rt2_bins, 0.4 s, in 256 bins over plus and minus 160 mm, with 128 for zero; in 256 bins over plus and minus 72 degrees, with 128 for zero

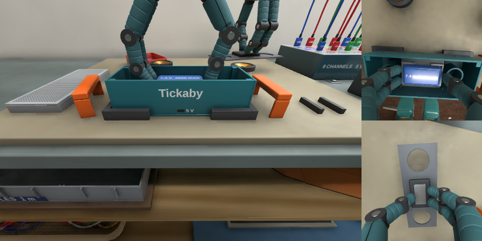R 592 -163 73, 0 1 -100, -97 -25 0, 20, tips 0 -19 146, 12 17 147, -12 17 147. L 398 1 60, 1 0 -100, 1 -100 0, 69, tips 0 43 145, 12 -42 147, -12 -43 147. Base. Head 0 33. Camera 191 0 119, 83 0 -55, 0 -100 0

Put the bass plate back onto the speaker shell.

0 81 169 143 128 130 120 245 128 128 128 128 128 128 128 128 128 129 145 150 128 128 140 109 128 129 128 128 128 128 128 128 127 128 128 128 128 128
